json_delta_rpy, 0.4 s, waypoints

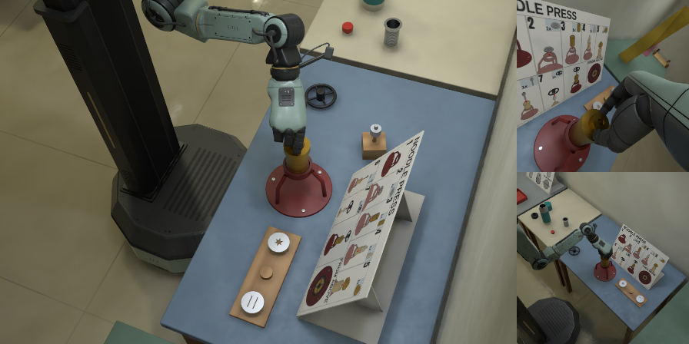R 547 -164 219, 0 0 -100, 38 -93 0, 15, tips 15 33 148, 21 79 149, 8 55 75, -13 52 68. Base. Camera 903 -930 1388, -29 47 -84, 91 41 -8

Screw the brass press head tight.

{"arm": {"position": {"x": 0.0, "y": -0.2, "z": 0.2}, "rotation": {"roll": 0.2, "pitch": 0.2, "yaw": 2.1}, "thumb": {"thumb_x": -0.3, "thumb_y": -0.7, "thumb_z": 0.0}, "index": {"index_x": 0.0, "index_y": 1.0, "index_z": 0.0}, "middle": {"middle_x": 0.0, "middle_y": 0.0, "middle_z": -0.1}, "ring": {"ring_x": 0.0, "ring_y": 0.1, "ring_z": 0.0}}, "base": {"forward": -0.1, "left": 0.0, "turn_left": 0.0}}
